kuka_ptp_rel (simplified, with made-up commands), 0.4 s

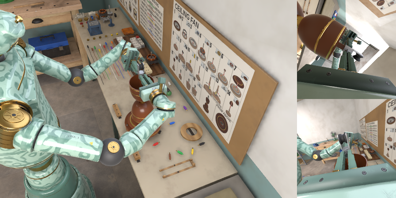R joints 69 28 -68 63 -42 73 -112, 556 -30 373, -7 100 2, 100 7 -1, 10. L joints 47 -10 16 71 120 -126 -95, 552 37 367, 0 -100 1, 33 1 95, 2. Torso joints 414. Base. Camera 250 -867 1103, 26 67 -70, 93 -37 -1

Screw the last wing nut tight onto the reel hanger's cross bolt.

R: PTP_REL {A1 -0.08, A2 0.04, A3 0.01, A4 0.02, A5 0.00, A6 0.03, A7 -0.09}
R: GRIP(0.1)
L: PTP_REL {A1 0.18, A2 -1.30, A3 1.85, A4 0.08, A5 -0.89, A6 -1.76, A7 -47.25}
L: GRIP(0.0)
